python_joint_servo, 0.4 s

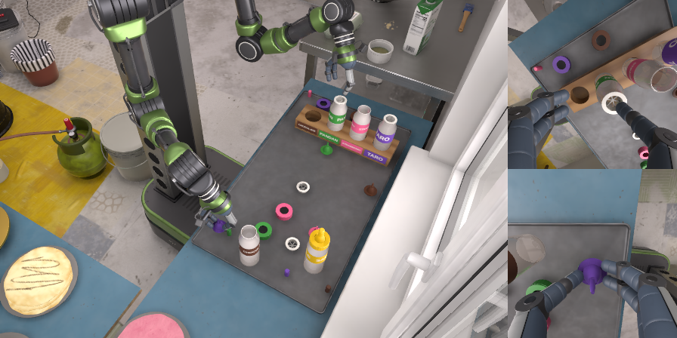R joints 25 -9 118 23 -76 145, 435 -341 72, 0 0 -100, -98 -19 0, 23, tips 0 -20 145, 12 20 147, -12 21 147. L joints 10 4 129 25 -99 153, 477 240 204, 0 -1 -100, 87 -49 0, 61, tips 0 40 145, 12 -38 146, -12 -38 146. Torso joints 634. Base. Camera 885 -777 1137, -36 49 -79, 81 59 -1
right.servo_j([0.441, -0.158, 2.062, 0.404, -1.329, 2.529])
right.gripper.move(0.023)
right.move_thumb(0.000, -0.020, 0.145)
right.move_index(0.012, 0.020, 0.147)
right.move_middle(-0.012, 0.021, 0.147)
left.servo_j([0.168, 0.065, 2.250, 0.432, -1.723, 2.664])
left.gripper.move(0.061)
left.move_thumb(0.000, 0.040, 0.145)
left.move_index(0.012, -0.038, 0.146)
left.move_middle(-0.012, -0.038, 0.146)
torso.move(0.634)
base.move(0.000, 0.000, 0.000)

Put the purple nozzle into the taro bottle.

right.servo_j([0.105, -0.083, 2.091, 0.272, -1.365, 2.750])
right.gripper.move(0.008)
right.move_thumb(0.000, 0.001, 0.136)
right.move_index(0.012, 0.003, 0.140)
right.move_middle(-0.012, 0.004, 0.140)
left.servo_j([0.276, -0.155, 2.292, 0.281, -1.489, 2.781])
left.gripper.move(0.063)
left.move_index(0.012, -0.039, 0.146)
left.move_middle(-0.012, -0.039, 0.146)
